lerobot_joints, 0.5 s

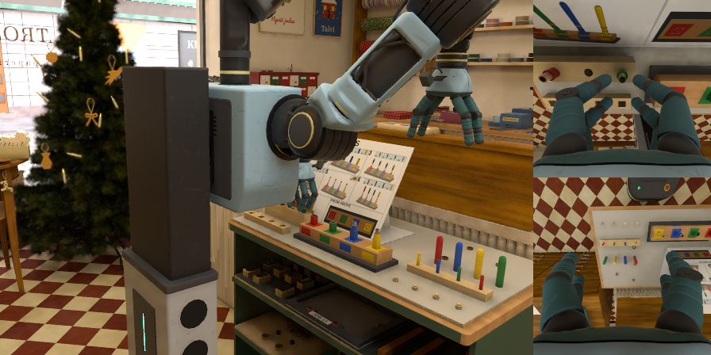R joints -8 134 27 111 -44 87 124, 391 -271 356, 0 0 -100, 0 100 0, 112, tips 19 -66 131, 19 66 131, -19 66 131, -19 -66 131. L joints 104 52 -119 114 -90 70 -30, 426 205 85, 0 0 -100, 0 -100 0, 27, tips 18 21 131, 19 -22 131, -19 -21 131, -19 22 131. Torso joints 690. Base. Camera -483 -801 481, 60 77 -23, 79 -61 1
{"right_j1.pos": -8.0, "right_j2.pos": 134.3, "right_j3.pos": 27.4, "right_j4.pos": 110.6, "right_j5.pos": -44.0, "right_j6.pos": 86.8, "right_j7.pos": 123.8, "right_grip.pos": 100, "right_thumb_x.pos": 18.6, "right_thumb_y.pos": -65.9, "right_thumb_z.pos": 131.2, "right_index_x.pos": 18.6, "right_index_y.pos": 65.7, "right_index_z.pos": 131.2, "right_middle_x.pos": -18.6, "right_middle_y.pos": 65.7, "right_middle_z.pos": 131.2, "right_ring_x.pos": -18.6, "right_ring_y.pos": -65.7, "right_ring_z.pos": 131.2, "left_j1.pos": 103.9, "left_j2.pos": 52.3, "left_j3.pos": -119.1, "left_j4.pos": 114.3, "left_j5.pos": -89.5, "left_j6.pos": 70.2, "left_j7.pos": -30.1, "left_grip.pos": 24, "left_thumb_x.pos": 18.4, "left_thumb_y.pos": 21.4, "left_thumb_z.pos": 130.9, "left_index_x.pos": 18.6, "left_index_y.pos": -21.5, "left_index_z.pos": 130.8, "left_middle_x.pos": -18.6, "left_middle_y.pos": -21.5, "left_middle_z.pos": 131.1, "left_ring_x.pos": -18.6, "left_ring_y.pos": 21.5, "left_ring_z.pos": 131.0, "t1.pos": 689.8, "forward.pos": 0.0, "left.pos": 0.0, "turn_left.pos": 0.0}

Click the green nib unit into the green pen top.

{"right_j1.pos": -8.0, "right_j2.pos": 134.3, "right_j3.pos": 27.4, "right_j4.pos": 110.6, "right_j5.pos": -44.0, "right_j6.pos": 86.8, "right_j7.pos": 123.8, "right_grip.pos": 100, "right_thumb_x.pos": 18.6, "right_thumb_y.pos": -65.8, "right_thumb_z.pos": 131.2, "right_index_x.pos": 18.6, "right_index_y.pos": 65.7, "right_index_z.pos": 131.2, "right_middle_x.pos": -18.6, "right_middle_y.pos": 65.7, "right_middle_z.pos": 131.2, "right_ring_x.pos": -18.6, "right_ring_y.pos": -65.7, "right_ring_z.pos": 131.2, "left_j1.pos": 103.2, "left_j2.pos": 52.0, "left_j3.pos": -119.4, "left_j4.pos": 114.0, "left_j5.pos": -90.3, "left_j6.pos": 69.5, "left_j7.pos": -29.8, "left_grip.pos": 24, "left_thumb_x.pos": 18.4, "left_thumb_y.pos": 21.3, "left_thumb_z.pos": 130.9, "left_index_x.pos": 18.6, "left_index_y.pos": -22.1, "left_index_z.pos": 130.7, "left_middle_x.pos": -18.6, "left_middle_y.pos": -21.1, "left_middle_z.pos": 130.6, "left_ring_x.pos": -18.6, "left_ring_y.pos": 21.1, "left_ring_z.pos": 130.6, "t1.pos": 689.8, "forward.pos": 0.0, "left.pos": 0.1, "turn_left.pos": 0.0}
